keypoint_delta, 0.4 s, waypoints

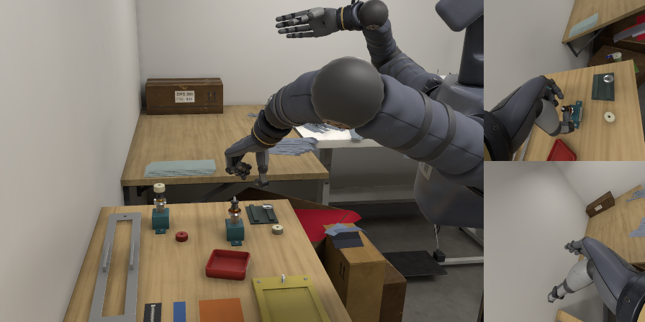R 118 84 1347, -96 17 -20, -20 4 98, 96, tips 15 -12 123, 21 106 124, 4 106 125, -13 107 122, -28 104 102. L 21 417 1029, -2 100 2, 67 2 -74, 17, tips 17 -23 106, 17 -68 108, 6 -43 74, -10 -40 66, -22 -39 59. Base. Camera 545, 0 33 94, 100 -1 0

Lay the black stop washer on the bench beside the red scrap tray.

R500500500 L471512492492500504505499503t500497499i500501500m500500500r500500501l501501500 B500500500
